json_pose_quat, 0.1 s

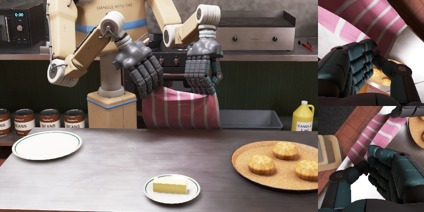R 515 -180 1110, 26 40 -88, 96 -18 20, 0, tips 0 -17 180, 43 3 183, 14 3 183, -14 3 183, -43 3 183. L 660 -34 1105, 19 -22 -96, 16 97 -19, 0, tips 0 16 180, 43 -4 184, 14 -4 184, -14 -4 184, -43 -4 184. Camera 1705 -1189 1592, -70 62 -34, 67 75 -1
{"right": {"position": [0.515, -0.180, 1.110], "rotation": [0.066, -0.731, -0.637, -0.237], "gripper": 0.000, "thumb": [0.000, -0.017, 0.180], "index": [0.043, 0.003, 0.183], "middle": [0.014, 0.003, 0.183], "ring": [-0.014, 0.003, 0.183], "little": [-0.043, 0.003, 0.183]}, "left": {"position": [0.660, -0.034, 1.105], "rotation": [0.102, 0.069, 0.987, -0.104], "gripper": 0.000, "thumb": [0.000, 0.016, 0.180], "index": [0.043, -0.004, 0.184], "middle": [0.014, -0.004, 0.184], "ring": [-0.014, -0.004, 0.184], "little": [-0.043, -0.004, 0.184]}}

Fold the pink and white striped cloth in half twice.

{"right": {"position": [0.538, -0.203, 1.095], "rotation": [0.033, -0.739, -0.640, -0.208], "thumb": [0.000, 0.005, 0.170], "index": [0.043, -0.007, 0.179], "middle": [0.014, -0.007, 0.179], "ring": [-0.014, -0.007, 0.179], "little": [-0.043, -0.007, 0.179]}, "left": {"position": [0.684, -0.057, 1.089], "rotation": [0.111, 0.069, 0.986, -0.103], "thumb": [0.000, -0.007, 0.169], "index": [0.043, 0.006, 0.179], "middle": [0.014, 0.006, 0.179], "ring": [-0.014, 0.006, 0.179], "little": [-0.043, 0.006, 0.179]}}
